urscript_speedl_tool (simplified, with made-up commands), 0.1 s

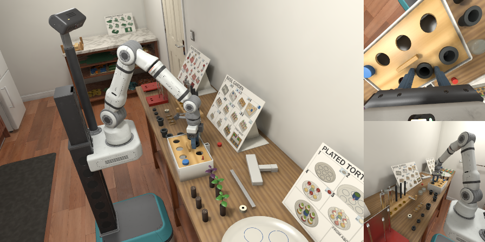R -10 825 1154, 0 100 0, 27 0 96, 52. Base. Camera 920, -5 51 86, 100 10 0

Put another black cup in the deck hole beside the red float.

speedl(in_tool([-0.001, 0.000, -0.034, 0.00, 0.00, 0.00]), a=5)
rq_move(122)
set_base([0.000, 0.000, 0.00])
